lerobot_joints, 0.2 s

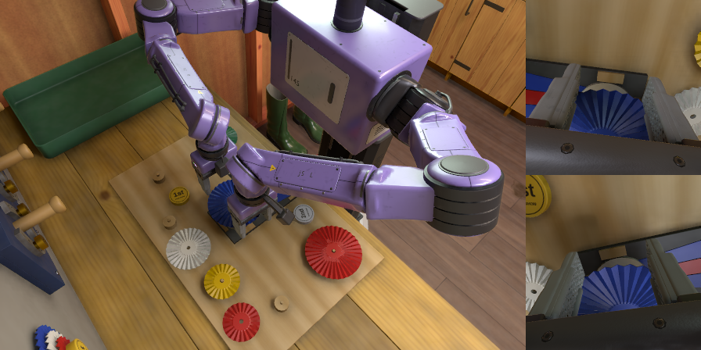R joints 98 22 83 106 64 102 142, 415 1 86, 0 0 -100, -100 0 0, 62. L joints 127 41 52 121 -49 -80 0, 415 143 85, 0 0 -100, 100 0 0, 62. Torso joints 713. Base. Camera 637 465 836, -35 -45 -82, -79 61 0
{"right_j1.pos": 98.1, "right_j2.pos": 21.6, "right_j3.pos": 83.2, "right_j4.pos": 105.8, "right_j5.pos": 64.5, "right_j6.pos": 101.9, "right_j7.pos": 141.9, "right_grip.pos": 66, "left_j1.pos": 126.9, "left_j2.pos": 41.1, "left_j3.pos": 52.3, "left_j4.pos": 121.2, "left_j5.pos": -48.9, "left_j6.pos": -79.9, "left_j7.pos": 0.0, "left_grip.pos": 66, "t1.pos": 713.0, "forward.pos": 0.0, "left.pos": 0.0, "turn_left.pos": 0.0}

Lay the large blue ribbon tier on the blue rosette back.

{"right_j1.pos": 96.5, "right_j2.pos": 21.4, "right_j3.pos": 82.5, "right_j4.pos": 105.8, "right_j5.pos": 63.5, "right_j6.pos": 100.3, "right_j7.pos": 142.5, "right_grip.pos": 66, "left_j1.pos": 125.3, "left_j2.pos": 40.9, "left_j3.pos": 51.6, "left_j4.pos": 121.1, "left_j5.pos": -51.3, "left_j6.pos": -78.0, "left_j7.pos": -0.2, "left_grip.pos": 66, "t1.pos": 712.9, "forward.pos": 0.1, "left.pos": 0.0, "turn_left.pos": 0.0}
